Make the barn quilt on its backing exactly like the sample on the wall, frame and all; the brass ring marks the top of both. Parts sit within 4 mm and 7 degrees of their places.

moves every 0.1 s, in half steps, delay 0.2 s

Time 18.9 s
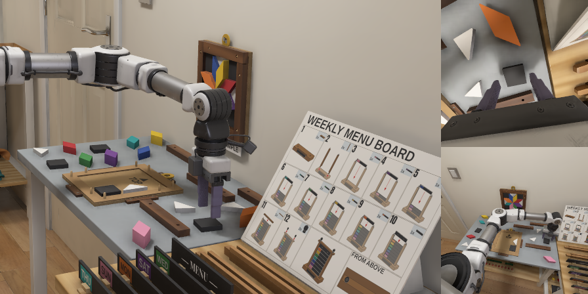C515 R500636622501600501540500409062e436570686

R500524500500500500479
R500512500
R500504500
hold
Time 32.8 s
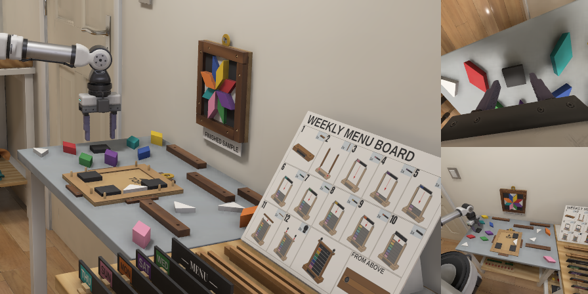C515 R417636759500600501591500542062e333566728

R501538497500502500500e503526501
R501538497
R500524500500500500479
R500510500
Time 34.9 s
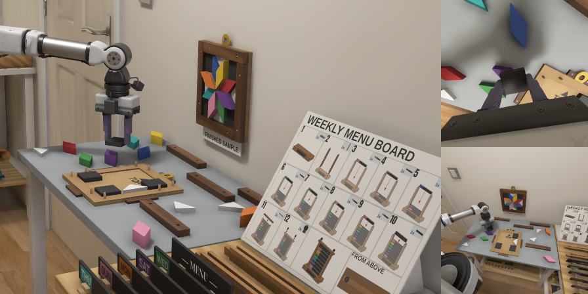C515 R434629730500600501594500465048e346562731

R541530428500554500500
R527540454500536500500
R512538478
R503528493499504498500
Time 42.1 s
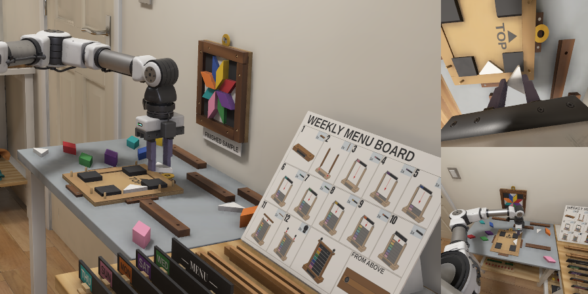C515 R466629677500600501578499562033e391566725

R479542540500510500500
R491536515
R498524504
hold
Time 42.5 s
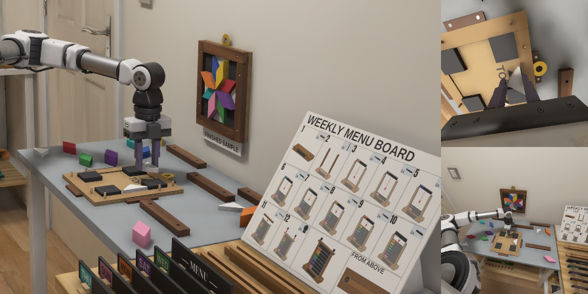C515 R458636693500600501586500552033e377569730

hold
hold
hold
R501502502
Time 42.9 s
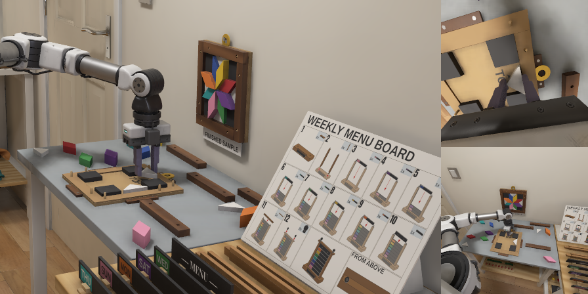C515 R458639693500600501586500551033e376570730

R499506503
R500510500
R500510500
R503508501
hold
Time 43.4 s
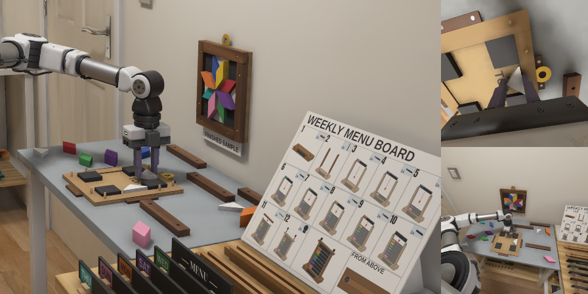C515 R458641693500600501586500551033e376570730

R501504502
R500506500
hold
R500500500
hold
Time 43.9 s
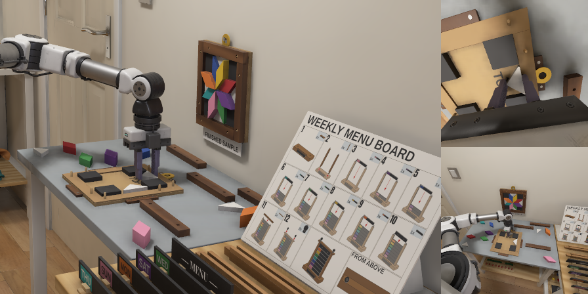C515 R458642694500600501586500551033e377571729

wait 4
R500500500500500500510
R500500500500500500506
hold
hold
hold
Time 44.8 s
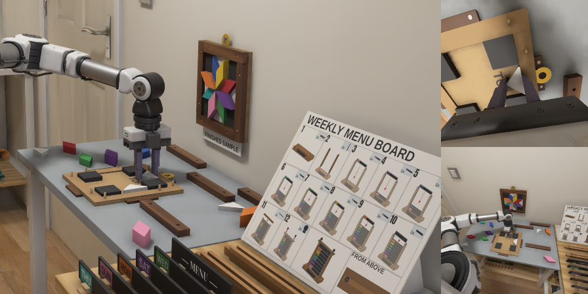C515 R458641694500600501586500551033e377571730

hold
hold
R500490500
R500476500500500500508
R517458486500492500500
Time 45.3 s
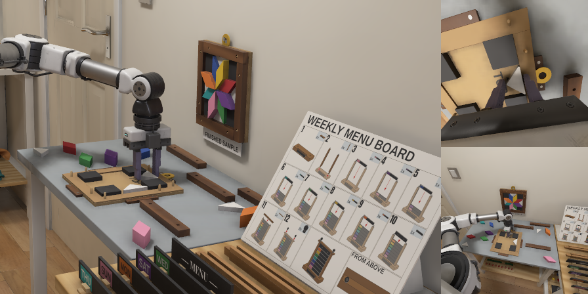C515 R458641694500600501586500551039e377571730

R541446468500482500500
R567456449500472500500
R585476432500462500500
R594490424500456500500
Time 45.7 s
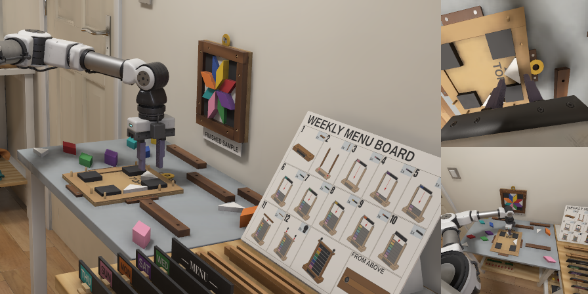C515 R462633690500600501582499557039e381567729

R595496423500456500500
R595500426500458500500
R595500426499458498500
R595502426501456497500
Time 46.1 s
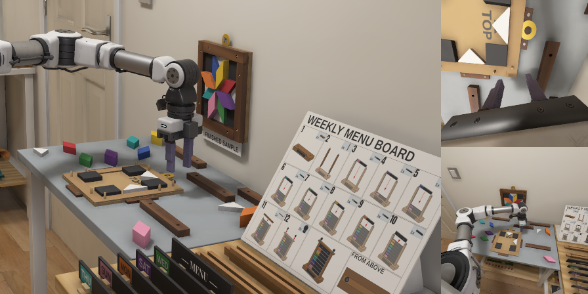C515 R482630675499600501561500579047e404566719

R593506427501458497500
R580514435501464497500
R564522448501470497500
R543524467500480500500
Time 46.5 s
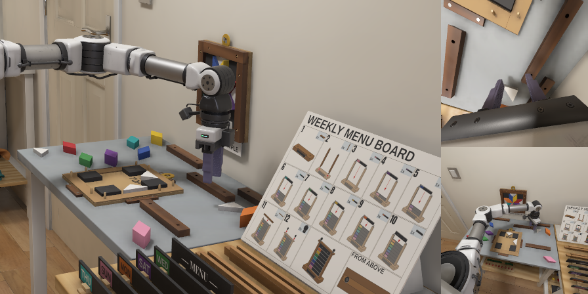C515 R502630659499600501532500595047e424567702

R522524486500492500500
R508518497501498497500
hold
hold
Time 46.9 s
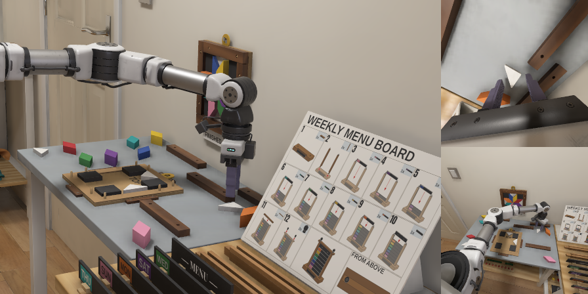C515 R512634651499600500517500598047e433569691

R500500500500500500500
hold
R500514500
R500532500
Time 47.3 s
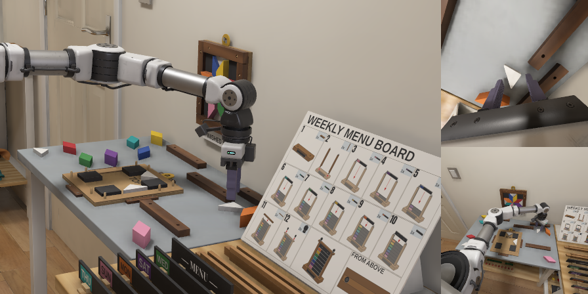C515 R513636651500600501517499599047e433570691

R500538500
R500528500500500500480
R500514500
hold
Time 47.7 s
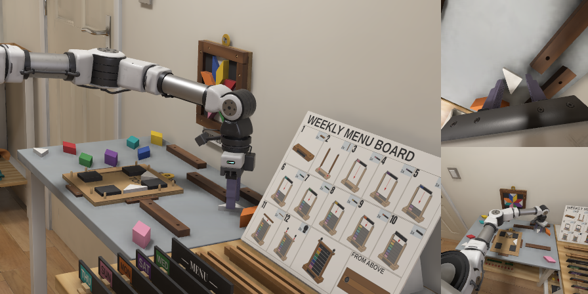C515 R513642651500600501517499599047e433572691

hold
hold
hold
hold
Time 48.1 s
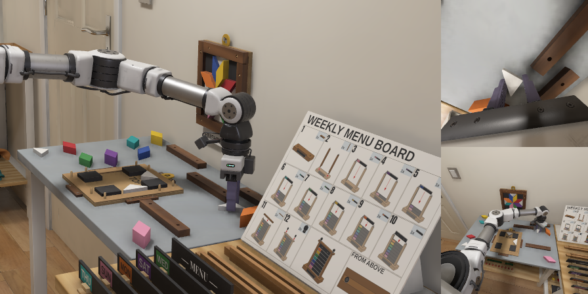C515 R513643650500600501517499599033e433573690

R500488500
R498470501500500500493
R477450508500506500500e481480529
R444436518500516500500e461476554
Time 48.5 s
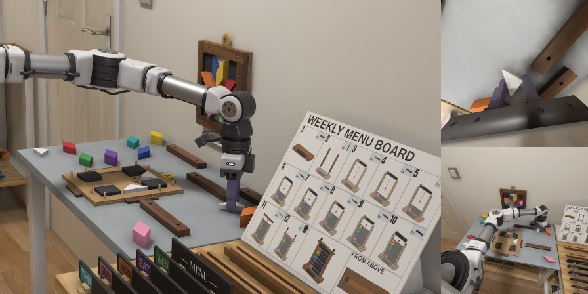C515 R513642650500600501517499599033e433573691

R411448528498526501500
R388470533498532501500
R377494538499536503500
R373498541499538503500
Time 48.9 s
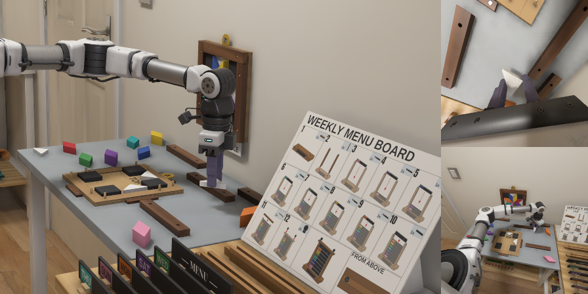C515 R498630655501600500531499595033e425568701

R371500540499538503500
R372500539501538502500
R374502538501538502500
R372502539499538503500
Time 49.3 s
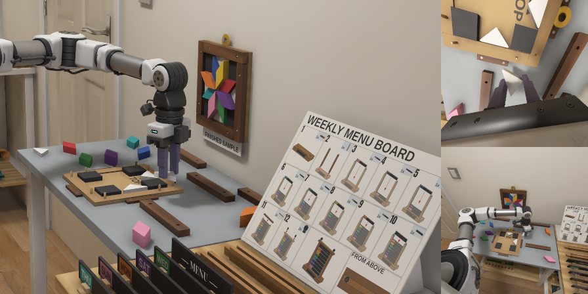C515 R471629663501600500556499583033e404566719

R372504539499538503500e378500540
R374508538499536503500
R394522532499532503500
R422536523499524503500
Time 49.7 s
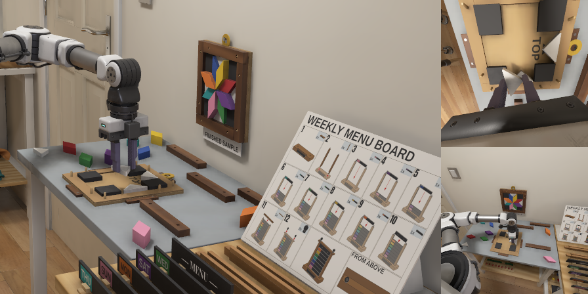C515 R443630671501600501577499564033e379565729

R453542512499514503500
R482536505
R498522501
hold
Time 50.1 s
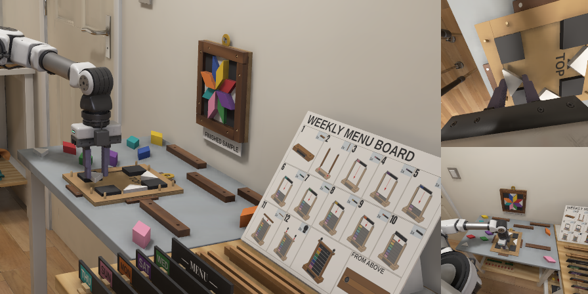C515 R429637676500600500586500552033e360567732

hold
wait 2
R500502500502498499500
R500506500
R500510500
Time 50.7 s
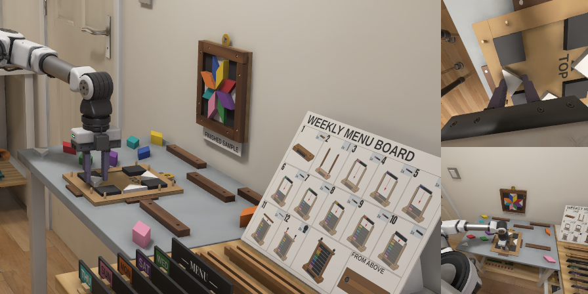C515 R429639676499600501585500552033e360568732

R499510498
R499506498
R497504499
R497504499
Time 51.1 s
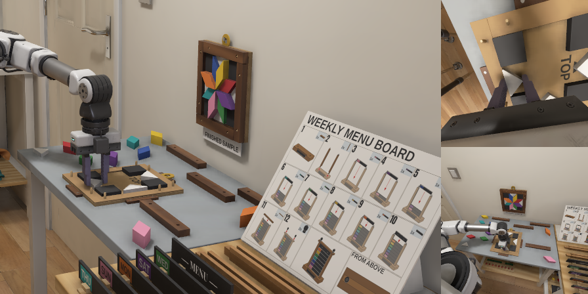C515 R429641675500600501585500552033e360569732

R500504500
hold
hold
R500500500
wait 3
R500500500500500500510
R500500500500500500506
hold
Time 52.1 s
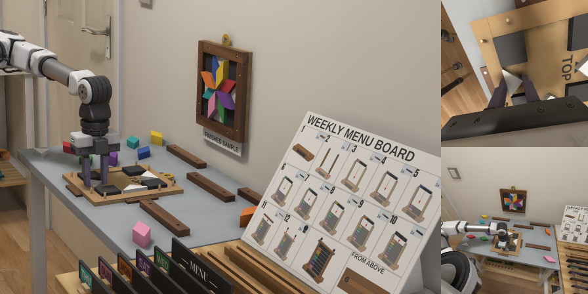C515 R429641675500600501585500552033e360569732

hold
hold
hold
R500496500
R500482500
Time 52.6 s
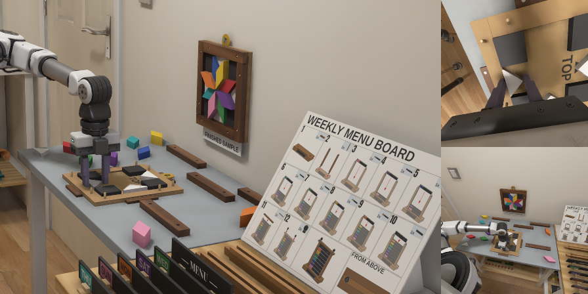C515 R429641675500600501585500552039e360569732

R500476500
R500484500
Re507454500
Re513436498
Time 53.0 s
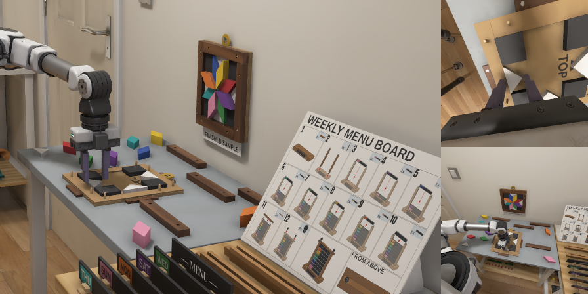C515 R429638675500600501585500552039e360568732

R490486514498500501508e484442498
R472460540e437452496
R453452567500498500500
R438470587
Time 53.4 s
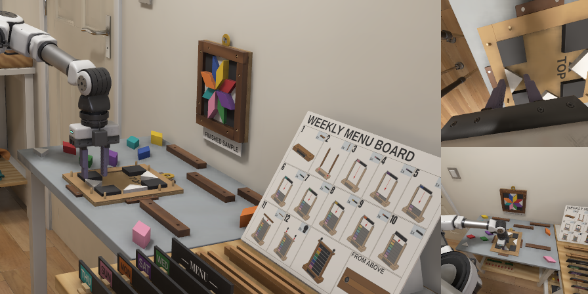C515 R428637677500600501585500552039e360557731

R431490598500496500500
R429498602
R429500602500498500500
R427500601500498500500
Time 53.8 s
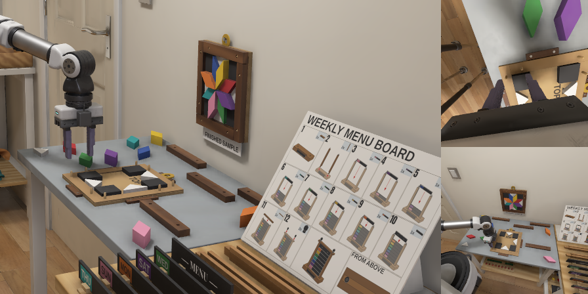C515 R415630694500600500584500554047e334550728

R427500601500496500500
R427502601e425502456
R427502601503498501500e437508460
R429504600503496501500
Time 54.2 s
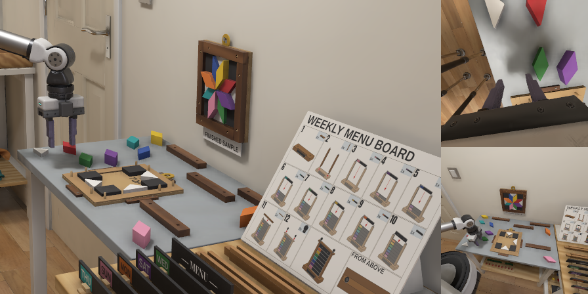C515 R397630719500600500583500556047e312549718

R437510590
R448520573e483496485
R462524551500498500500e493496493
R480524528
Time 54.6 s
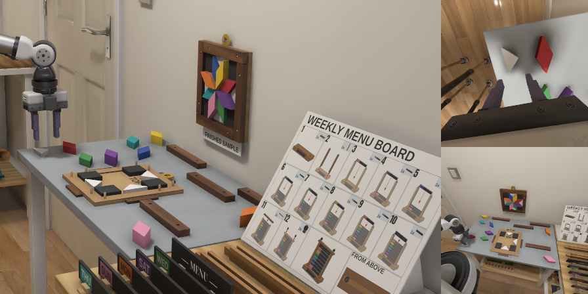C515 R382631739500600500582499557047e300551710

R495518511
R499508503501500502500
hold
hold
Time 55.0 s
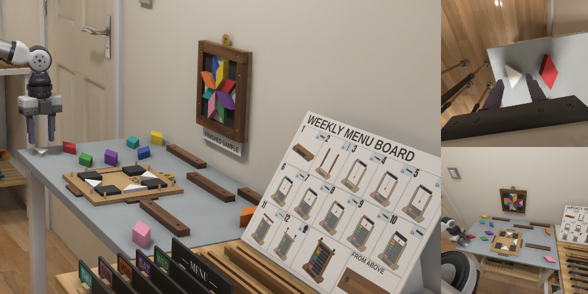C515 R379636745500600500581500558047e299552709

R499522503
R501540504
R501538502
R500524500500500500480
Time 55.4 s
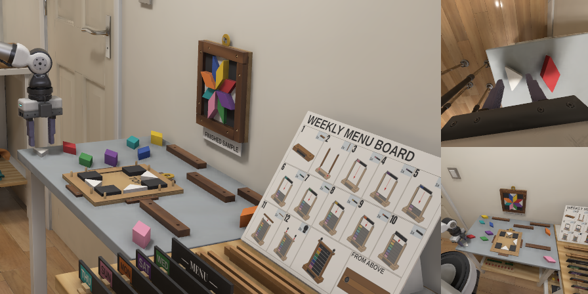C515 R378638745500600501581500558047e300552710

R498512501
hold
R500500500
hold
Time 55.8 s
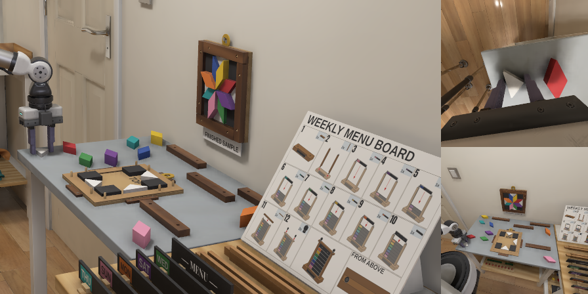C515 R378644745500600500581500558041e301556711

hold
R500498500500500500493
R500482500
R505464497500502500500
R526446478500522500500
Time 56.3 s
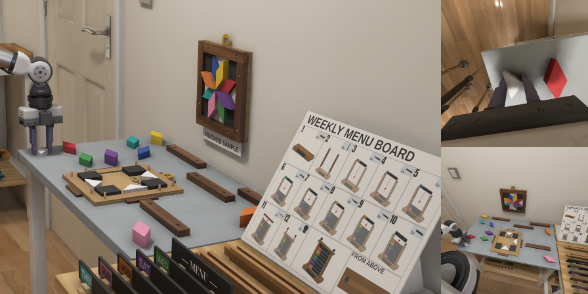C515 R378643745500600500581500558033e300555711

R552438456500544500500
R578454434500564500500
R594478421500578500500
R601492417500586500500
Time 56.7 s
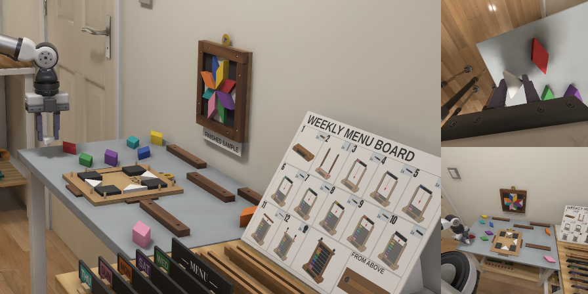C515 R386631739500600501592500538033e302549711

R601498417500586500500
R601500414500584500500
R601500414500584500500
R601502417499584498500e614522538
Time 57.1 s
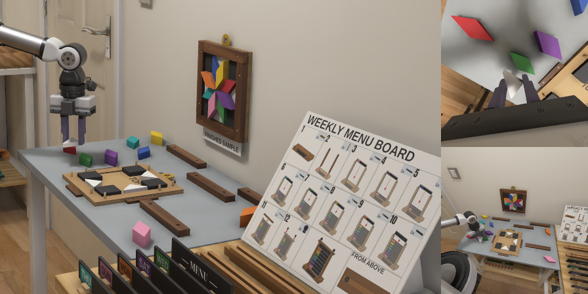C515 R408630721500600501597500475033e318548721

R596510420499580498500
R575526436500566500500
R552540456500546500500
R528540477499524498500
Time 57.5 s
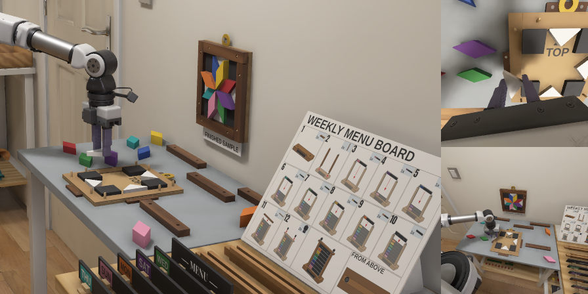C515 R428631705500600501569500428033e343552730

R509530492
R500516500
hold
hold
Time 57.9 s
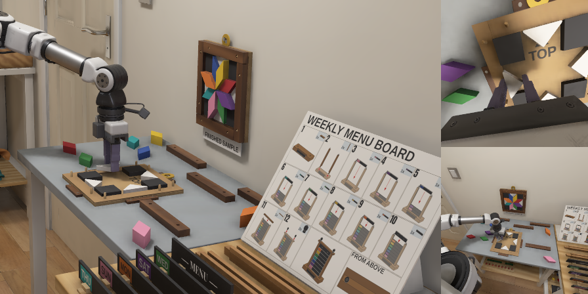C515 R435639699501600500551500414033e354557731

hold
R501500502501498502500
R502502503499498506500
R502504503500498507500
R501508502
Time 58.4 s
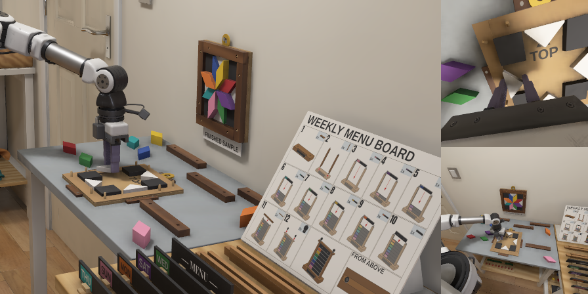C515 R435639699500600500552500415033e354557731

R500510500
R501508502
R499506503
R500500500
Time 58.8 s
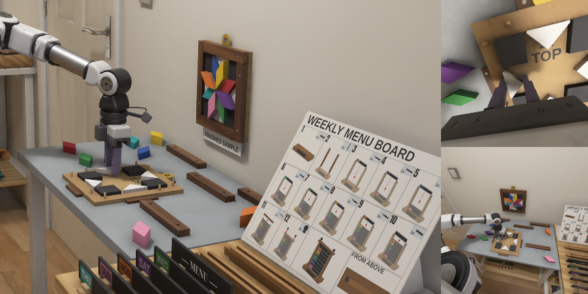C515 R435641699497600500553502415033e357557732

hold
hold
R498500501
hold
hold
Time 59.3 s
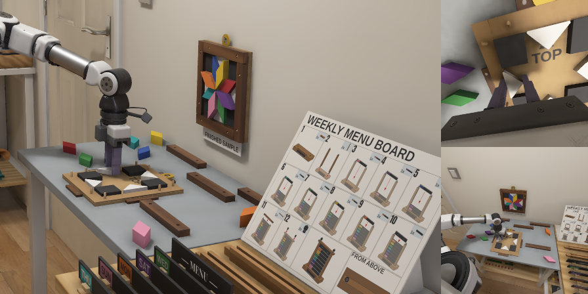C515 R435641699497600500553502415033e357558732

R500494500
R500488500
R500490500
hold
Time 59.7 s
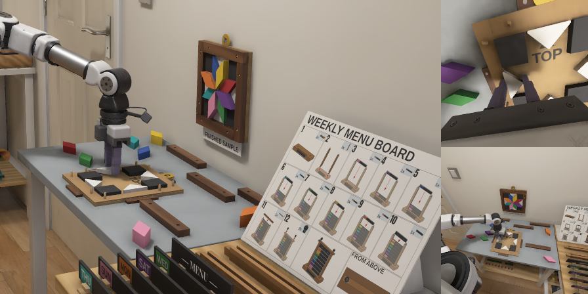C515 R435640700497600500553502415033e356557732

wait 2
R502500499
R503500498
R503504498
R502510499
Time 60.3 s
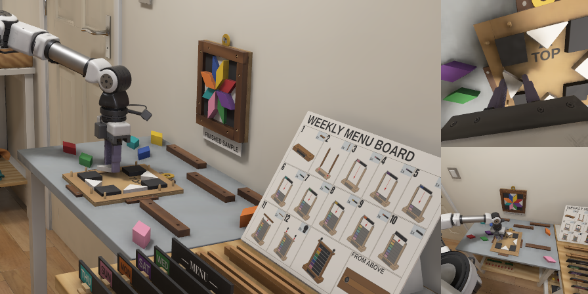C515 R435639700497600500553502415033e356557731

R500512500
R498508501
R497506502
hold
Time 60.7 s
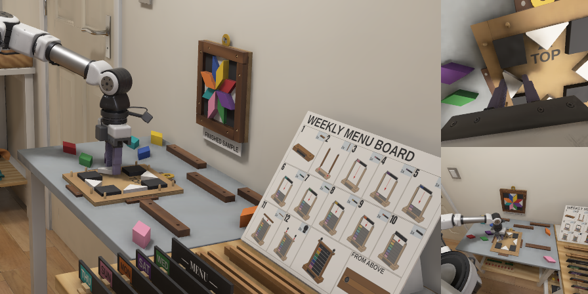C515 R436641699497600500553502415033e357557732

R499504503
hold
hold
R500504500500500500510
R500504500500500500506
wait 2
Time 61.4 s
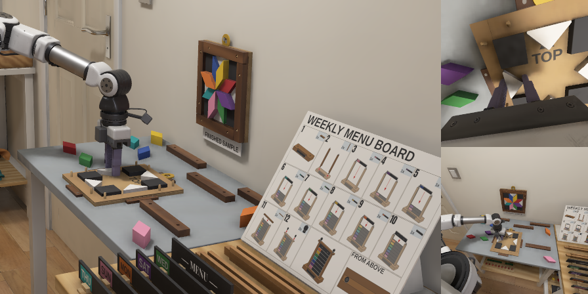C515 R435642699497600500552502415033e357558732

hold
hold
R499500503
R499488503
R502470506498498501500
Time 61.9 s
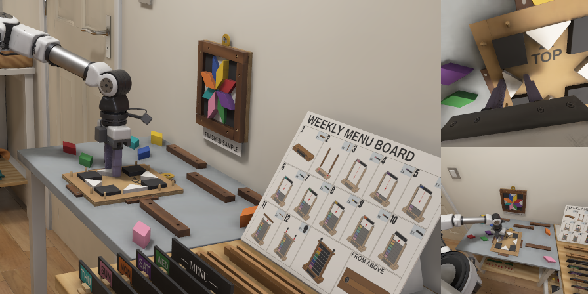C515 R435642699497600501552502415038e357558732

R508452526500494500500
R516444554502488499509
R525458582499480498500
R532478603499474498500
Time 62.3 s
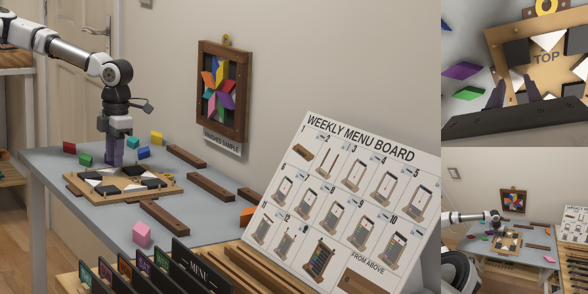C515 R436636702497600500554502416039e355554731

R533494612501472497500
R533500612502474499500
R532504611502474499500
R530510603503474498500
